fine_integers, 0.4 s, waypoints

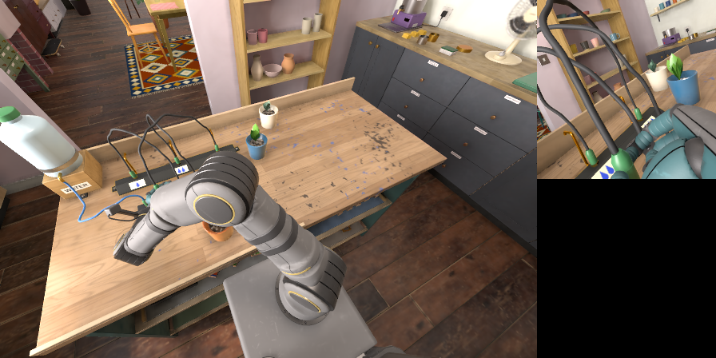R 481 278 122, 88 26 -39, 31 -95 5, 2, tips 15 28 89, 16 48 91, 5 38 53. Base. Head -25 52. Camera 8 128 632, 56 -26 -79, -42 -91 0
48073,27809,12210,-24791,-4323,-16586,180,1514,2826,8940,1554,4774,9109,550,3757,5305,0,0,0,-4378,9092

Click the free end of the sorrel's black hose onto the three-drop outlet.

51236,28362,6865,-24131,-2396,-18233,0,1864,4825,7744,1965,2936,7893,550,3760,5295,-8,13,0,-4372,9088
